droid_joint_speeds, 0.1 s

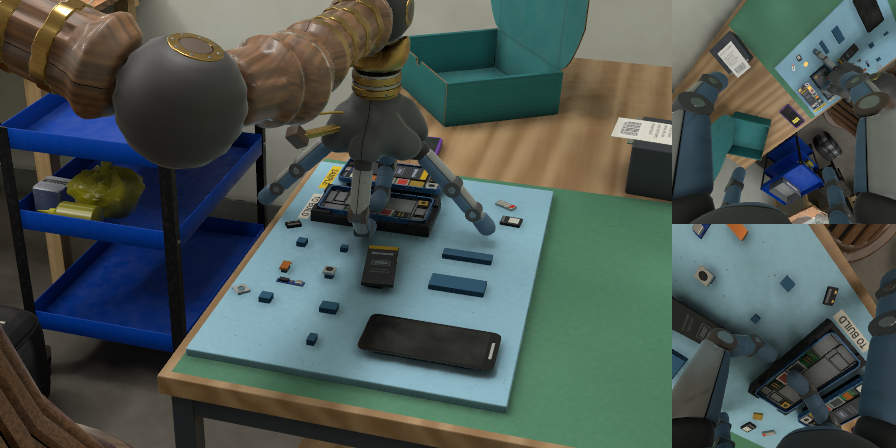R joints 15 73 -94 97 72 -87 -4, 599 95 18, 0 1 -100, 6 100 1, 25, tips 0 -26 163, 146 0 158, 0 19 154, -146 0 158. L joints -38 110 79 82 -108 -103 42, 737 284 450, 0 0 -100, 0 -100 0, 195, tips 0 110 179, 110 0 179, 0 -110 179, -110 0 179. Torso joints 339. Camera 793 -1041 629, -18 86 -47, 98 22 1

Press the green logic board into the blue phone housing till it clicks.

[0.00, -0.01, -0.01, -0.02, -0.01, 0.01, -0.02, 0.79, 0.000, 0.000, 0.000, 0.000, 0.000, 0.000, 0.002, 0.022, 0.011, 0.000, 0.000, 0.000, 0.01, 0.00, 0.00, -0.01, 0.00, 0.00, 0.01, 0.00, 0.000, 0.000, 0.000, 0.000, 0.000, 0.000, 0.000, 0.000, 0.000, 0.000, 0.000, 0.000, -0.001]
